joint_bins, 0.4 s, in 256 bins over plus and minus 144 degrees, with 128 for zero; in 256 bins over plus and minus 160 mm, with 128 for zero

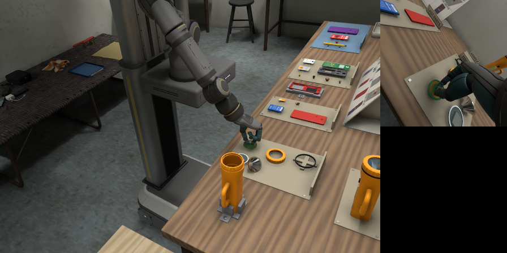R joints 79 43 44 122 30 10 -96, 419 -157 806, 0 0 -100, 94 34 0, 0, tips 12 28 105, 14 46 105, 5 36 60. Torso joints 535. Camera 766 -883 1460, -51 63 -59, 81 58 -8

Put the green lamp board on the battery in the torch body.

128 126 128 128 128 129 129 2 128 128 128 128 128 128 128 128 125 128
